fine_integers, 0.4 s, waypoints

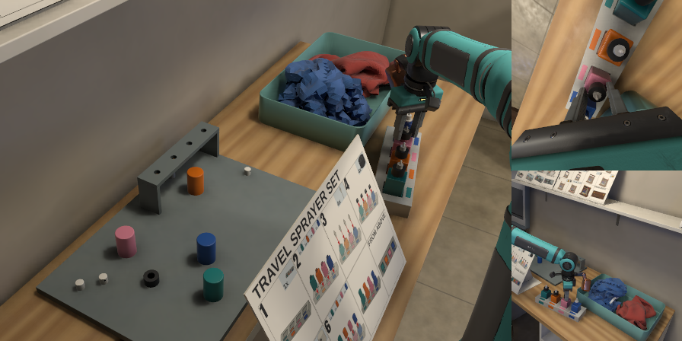R 469 -454 103, 0 0 -100, 50 86 0, 34. Base. Camera 78 595 824, 48 -61 -63, -75 -65 5
46903,-45418,10336,-8194,-30304,2,3447,0,0,0

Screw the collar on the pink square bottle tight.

46923,-45399,10401,7731,-30442,-47,3447,14,0,-1
